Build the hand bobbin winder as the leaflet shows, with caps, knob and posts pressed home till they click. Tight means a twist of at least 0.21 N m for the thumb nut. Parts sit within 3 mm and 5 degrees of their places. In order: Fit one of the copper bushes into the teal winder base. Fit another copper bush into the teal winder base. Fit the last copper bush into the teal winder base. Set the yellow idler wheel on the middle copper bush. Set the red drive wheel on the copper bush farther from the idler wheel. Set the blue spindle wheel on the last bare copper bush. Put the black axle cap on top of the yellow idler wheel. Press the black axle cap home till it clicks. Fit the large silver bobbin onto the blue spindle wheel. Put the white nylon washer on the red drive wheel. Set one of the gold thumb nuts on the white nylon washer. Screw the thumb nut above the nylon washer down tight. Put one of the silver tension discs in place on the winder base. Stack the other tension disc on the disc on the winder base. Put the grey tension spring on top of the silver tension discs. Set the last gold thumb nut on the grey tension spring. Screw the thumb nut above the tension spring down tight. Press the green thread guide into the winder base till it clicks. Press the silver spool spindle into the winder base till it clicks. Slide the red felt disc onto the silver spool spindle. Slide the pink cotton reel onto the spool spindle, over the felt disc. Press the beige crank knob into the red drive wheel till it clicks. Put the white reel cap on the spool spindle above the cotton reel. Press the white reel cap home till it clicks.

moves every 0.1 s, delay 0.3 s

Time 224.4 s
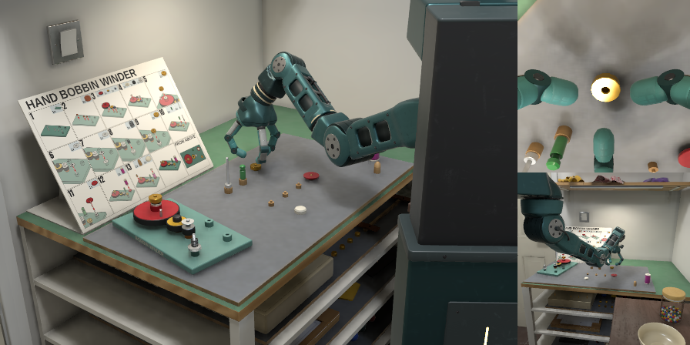C524 R495658622497600498595502470047t500469637i528516637m472516636e544627565

hold
hold
R500509500t500503500i496498500m504498500
R500516500
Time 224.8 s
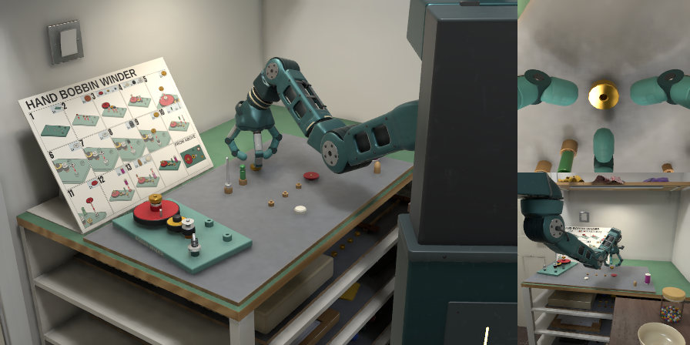C524 R495660622500600500592500461047t500469637i528516637m472516636e543629563

R500514500
R500508500t500502500i499500500m501500500
Rt500504499i497498499m502499499
Rt500501500i499500500m501500500
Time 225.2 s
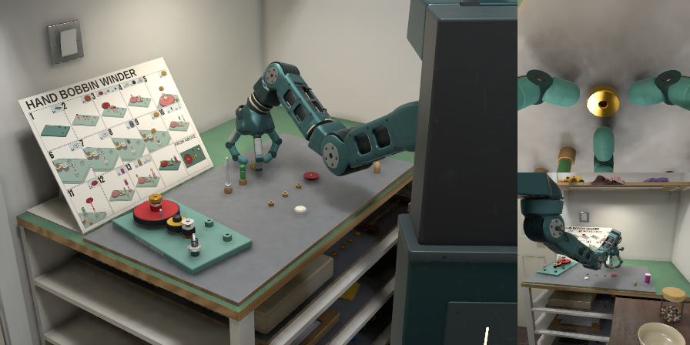C524 R495664622500600500592500462041t500471637i525514637m475514636e544631562

hold
hold
Rt500502500i498499500m502499500
Rt500508500i496498500m504498500
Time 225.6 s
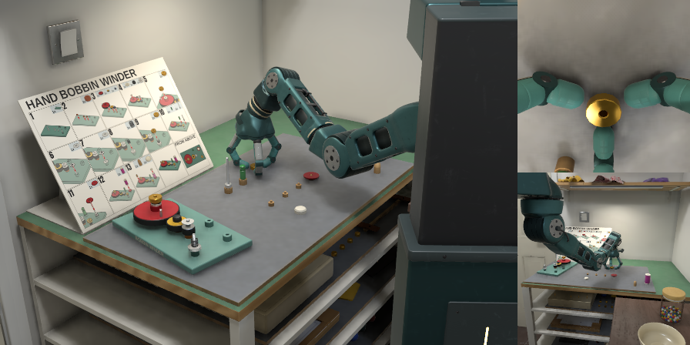C524 R495666622500600500592500462037t500473636i523513636m476514636e544631562

Rt500504500
Rt500504500i496498500m504498500
Rt500503500i496498500m504498500
Ri496498500m504498500
Rt500498500i499500500m501500500
Rt500500498i497498498m503499498
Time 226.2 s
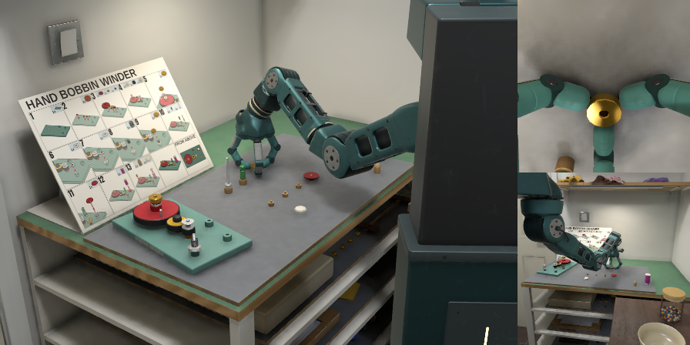C524 R495666622500600500592500462027t500479636i519511636m481511636e544631562

Rt500502497i495497496m505497496
Rt500504497i493496495m507496495
hold
Rm505497497
Ri495497497
